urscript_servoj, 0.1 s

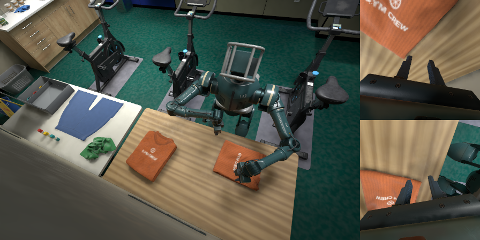R joints 93 25 -88 127 94 -90 -13, 296 -45 960, -1 0 -100, -91 -41 1, 39. L joints 75 35 -63 80 -97 94 -23, 554 169 966, 6 -25 -97, 91 42 -5, 39. Torso joints 373. Base. Camera 869 80 2079, -43 -32 -85, -41 90 -13
servoj([1.6246, 0.4435, -1.5443, 2.2126, 1.6469, -1.5763, -0.2222]) # right
rq_move(164) # right
servoj([1.3118, 0.6141, -1.0914, 1.4021, -1.6903, 1.6352, -0.4086]) # left
rq_move(165) # left
set_torso([0.373])
set_base([0.000, 0.000, 0.0000])

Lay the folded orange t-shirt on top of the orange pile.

servoj([1.6260, 0.3645, -1.5784, 2.1723, 1.6322, -1.5987, -0.1327]) # right
servoj([1.2856, 0.6047, -1.0902, 1.4136, -1.6853, 1.6033, -0.4466]) # left
